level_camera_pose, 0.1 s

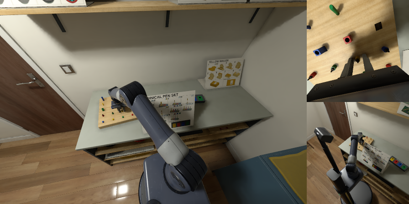R -273 730 525, 0 100 0, 98 0 20, 30. Base. Head -9 49. Camera 1598, 0 76 65, 100 0 0
R432682381500600500598500520030 B500500500 E500500

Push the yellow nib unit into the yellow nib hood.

R432682381500600500598500520000
